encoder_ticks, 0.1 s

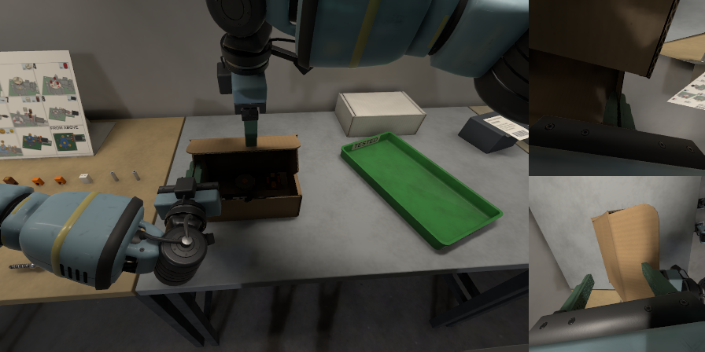R joints 132 11 -95 79 96 -87 -24, 565 -12 248, 24 1 -97, -97 -2 -24, 85. L joints 111 28 -120 120 -13 -96 117, 561 109 139, 100 0 -5, 0 100 -1, 2. Torso joints 435. Base. Head -5 46. Camera 178 -7 497, 69 -6 -72, -9 -100 0
3553,2173,973,2943,3135,1058,1778,85,3306,2361,681,3413,1896,961,3376,2,435,0,0,2048,1991,2572

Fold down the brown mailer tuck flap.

3533,2161,950,2925,3156,1076,1770,85,3307,2362,683,3414,1899,963,3375,0,436,0,0,2048,1991,2572
